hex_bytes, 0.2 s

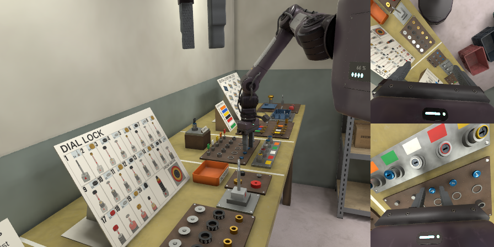R 257 453 1161, 0 100 0, -69 0 -72, 36. L 24 -5 448, 0 100 0, 31 0 -95, 110. Base. Camera 471, -2 27 96, 100 6 0

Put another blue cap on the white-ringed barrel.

7F97FE802800800800FFF800800800800800800000800800800
